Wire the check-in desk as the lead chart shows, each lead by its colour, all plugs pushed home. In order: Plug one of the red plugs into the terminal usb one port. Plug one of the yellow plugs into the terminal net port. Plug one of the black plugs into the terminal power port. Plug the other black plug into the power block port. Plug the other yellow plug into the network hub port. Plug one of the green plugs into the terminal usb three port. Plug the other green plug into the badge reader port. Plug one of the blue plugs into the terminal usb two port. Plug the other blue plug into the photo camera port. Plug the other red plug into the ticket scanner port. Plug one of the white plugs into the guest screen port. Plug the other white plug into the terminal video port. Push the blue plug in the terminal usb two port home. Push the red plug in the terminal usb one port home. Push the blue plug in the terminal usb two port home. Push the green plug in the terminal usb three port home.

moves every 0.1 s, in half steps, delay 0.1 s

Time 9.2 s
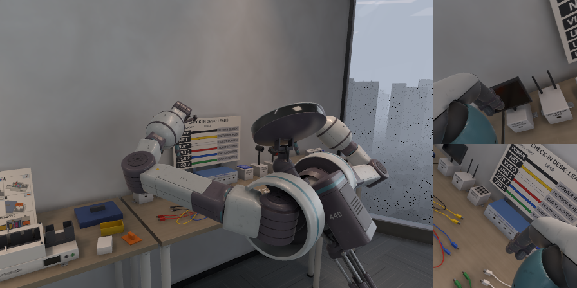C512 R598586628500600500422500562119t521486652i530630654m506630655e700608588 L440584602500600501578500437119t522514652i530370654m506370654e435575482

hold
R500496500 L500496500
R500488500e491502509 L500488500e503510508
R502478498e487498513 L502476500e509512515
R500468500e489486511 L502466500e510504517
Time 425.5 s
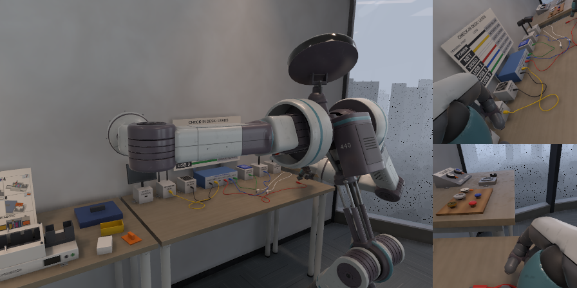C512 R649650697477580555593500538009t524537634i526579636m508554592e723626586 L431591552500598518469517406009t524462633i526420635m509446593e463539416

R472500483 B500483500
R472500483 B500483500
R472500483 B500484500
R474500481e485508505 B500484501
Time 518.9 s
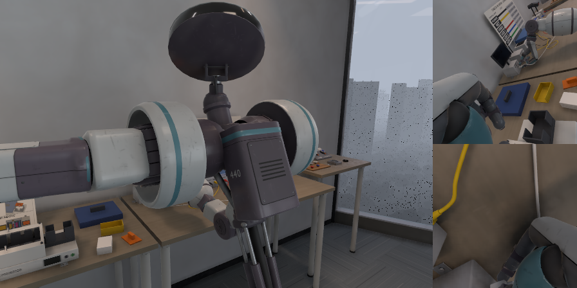C512 R408651617411525538509592461000t520546653i526570656m509555579e516640517 L331591469500598518470517406009t524462633i526420635m509446593e363539333

R500500500
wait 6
R500500498
R502500496
R502498498
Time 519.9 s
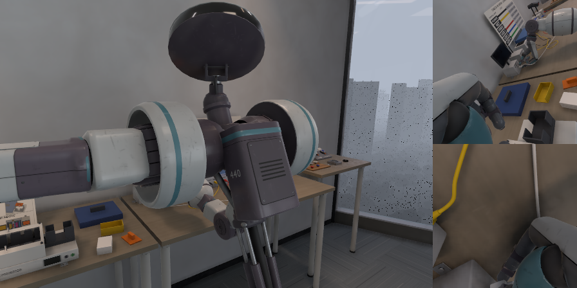C512 R409651616411525538509592461000t520546653i526570656m509555579e516640516 L331591469500598518470517406009t524462633i526420635m509446593e363539333

R502498502
R504498502
R502498502
hold
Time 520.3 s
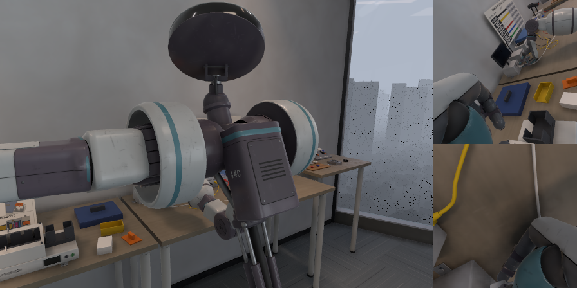C512 R409651617411525538509592461000t520546653i526570656m509555579e517640516 L331591469500598518470517406009t524462633i526420635m509446593e363539333

R500498502
R500500502
R498500504
hold
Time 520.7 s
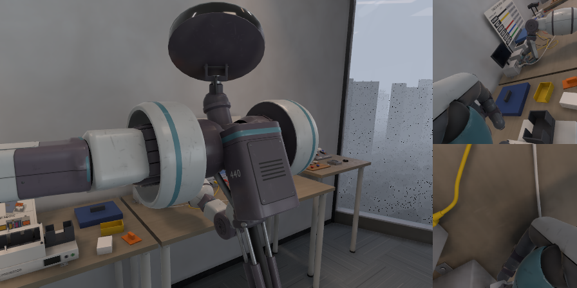C512 R409651617411525538509592461000t520546653i526570656m509555579e517640517 L331591469500598518470517406009t524462633i526420635m509446593e363539333

R500500500
hold
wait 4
Rt504526490i503472488
R502500500498500504500t504524491i503474489
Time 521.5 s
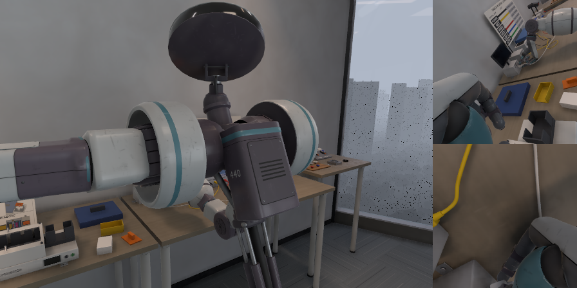C512 R409651617411525538509592461000t520546653i526570656m509555579e516640517 L331591469500598518470517406009t524462633i526420635m509446593e363539333

R502500502495500508500t503522492i502476490
R502498504t504521493i503477491
Rt504520493i504478491
R500500502500500502500i504478492
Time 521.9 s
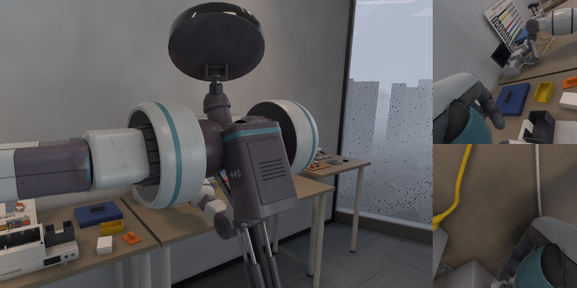C512 R409651618410523538506591459000t520546653i524570656m509555579e516640517 L331591469500598518470517406009t524462633i526420635m509446593e363539333

R498500500t503519494
Ri503479492
hold
hold
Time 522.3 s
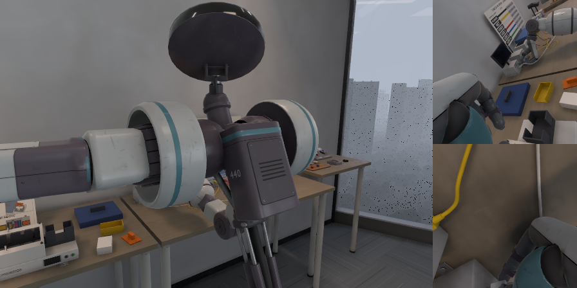C512 R409650618410522538505591459000t520546653i524571656m509555579e516640516 L331591469500598518470517406009t524462633i526420635m509446593e363539333

Rt504522492i505476490
R498502504497500506500t504526490i505472488
R497502506495500508500t504527490i504471488
R497498508500500502500
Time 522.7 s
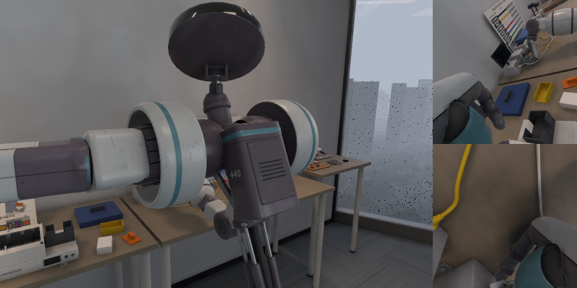C512 R409651618410521538503591458000t518547653i529569656m509555579e516640516 L331591469500598518470517406009t524462633i526420635m509446593e363539333

R495498506505500492500
R496498502507500489500
R494498503507500491500
R493500505500500498500
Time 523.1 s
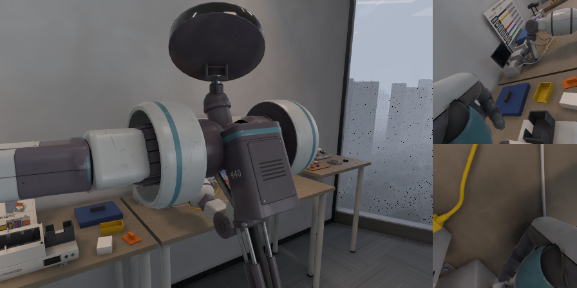C512 R409651619411524538507592461000t517547653i524570656m509555579e516639518 L331591469500598518470517406009t524462633i526420635m509446593e363539333

R493500505495500506500
hold
hold
R493500505
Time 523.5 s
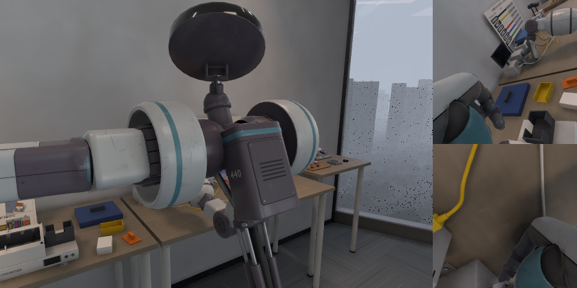C512 R409651619410523538506591459000t516547653i524570656m509555579e516639518 L331591469500598518470517406009t524462633i526420635m509446593e363539333

hold
Rt508529489i506468486
R491500509t508531487i506466484
R491500511i507466484
R491500511t508531487i506465484
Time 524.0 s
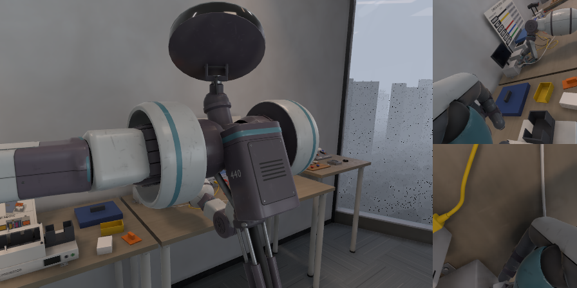C512 R409651619410523537506591459000t516548652i525570656m509555579e515639518 L331590469500598518470517406009t524462633i526420635m509446593e363539333

R489500511t509531487
R489500511
R489498513
hold
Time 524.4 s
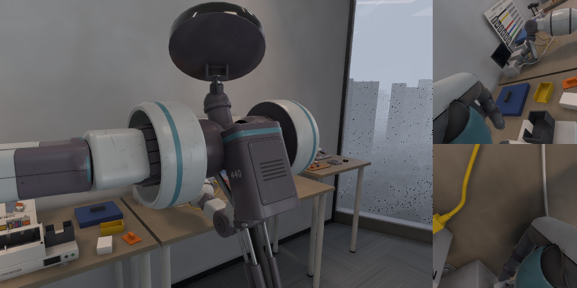C512 R409651619410523537506591459000t516549652i525571656m509555579e515639518 L331590469500598518470517406009t524462633i526420635m509446593e363539333

hold
R487498513
hold
hold
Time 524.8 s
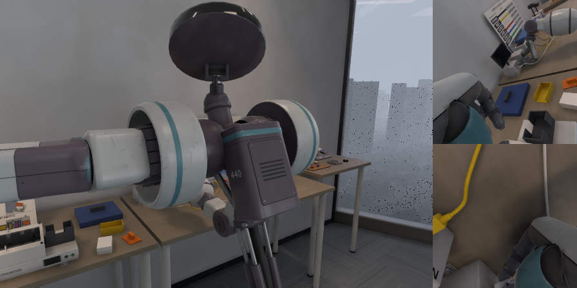C512 R409651620410523537506591459000t515550652i525572657m509555579e515638518 L331590469500598518470517406009t524462633i526420635m509446593e363539333

hold
R487502511505500507500
R489506513508500517500
R488504515503502512500
R487494513496502500500
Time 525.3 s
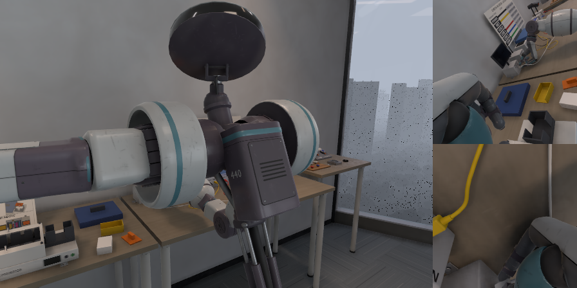C512 R409652620409518537502592461000t514551651i525572657m509555579e516640517 L331590469500598518470517406009t524462633i526420635m509446593e363539333

R487488513491500489500
R485488513489500485500
R485492513497500492500
R487498513505500507500
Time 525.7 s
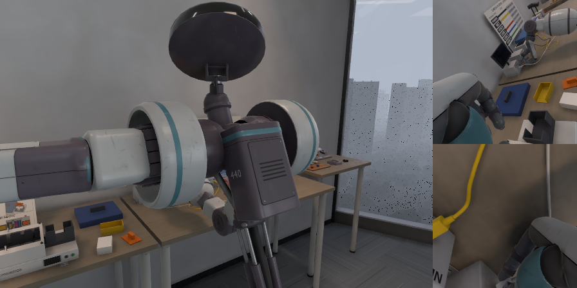C512 R409651620410525536507589455000t513553650i525573657m509555579e514637520 L331590469500598518470517406009t524462633i526420635m509446593e363539333

R487502513507502511500
R485498511505502507500
hold
hold
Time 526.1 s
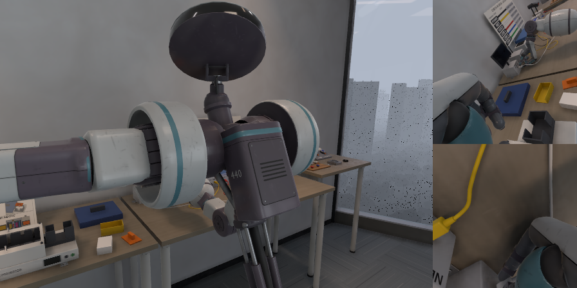C512 R409651621410521537504590457000t513554650i525573657m509555579e515638519 L331590469500598518470517406009t524462633i526420635m509446593e363539333

hold
R489496505497500506500t511521492i505466485
R492496497492500515500t511518494i505469487
R492494495492500515500t510516495i504471489
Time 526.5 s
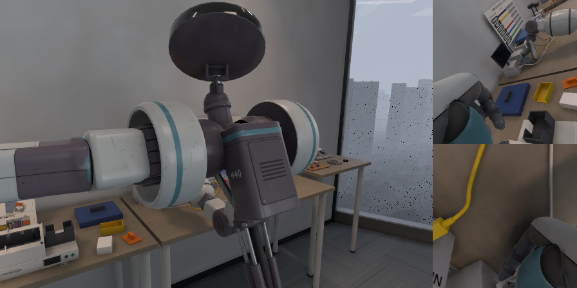C512 R409651620409520537502589455000t513553650i525573657m509555579e515638518 L331590469500598518470517406009t524462633i526420635m509446593e363539333

R492494495t510515495i504473490
R494494497t510516495i504475491
Rt509516495i504477492
hold
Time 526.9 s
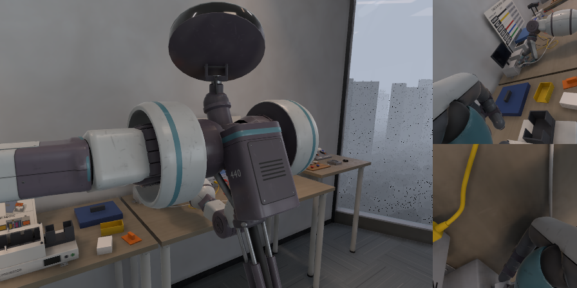C512 R409651619408516536497588453000t514548652i524571656m509555579e515639517 L331591469500598518470517406009t524462633i526420635m509446593e363539333

Rt509516495i504478492
Ri504479492
hold
hold
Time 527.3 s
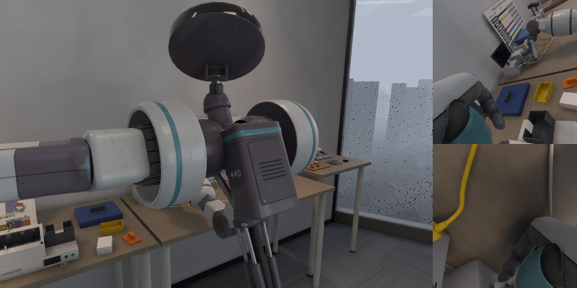C512 R409650619408516536497588453000t515548652i526571656m509555579e515639516 L331591469500598518470517406009t524462633i526420635m509446593e363539333

hold
hold
R496500504497500506500t508518494i502477491
R496502504493500513500t508519494
R495504506493500513500
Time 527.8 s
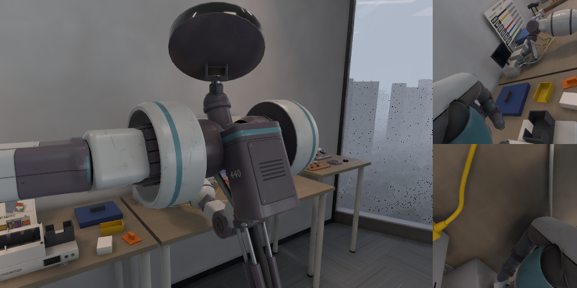C512 R409651619408514536495587451000t515548652i527571656m509555579e514640516 L331591469500598518470517406009t524462633i526420635m509446593e363539333

hold
R496500504502500500500
R494498503507500493500
R493498505509502487500
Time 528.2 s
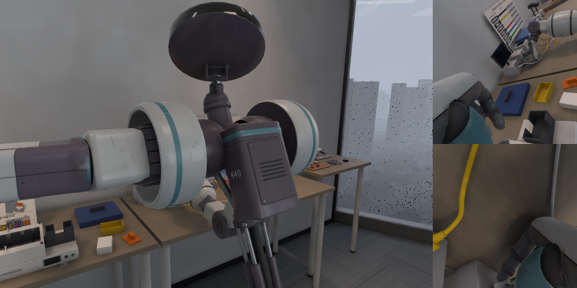C512 R409651619407512535492586450000t515549652i527570656m509555579e514640516 L331591469500598518470517406009t524462633i526420635m509446593e363539333

R493496505509502487500
R494496503507500491500
hold
R493500505500500502500
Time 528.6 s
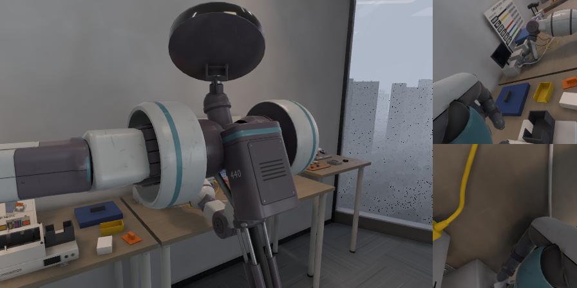C512 R409651619409517537499589455000t515549652i527571656m509555579e515640516 L331591469500598518470517406009t524462633i526420635m509446593e363539333

R493500505495500508500
R493500505495500510500
hold
hold
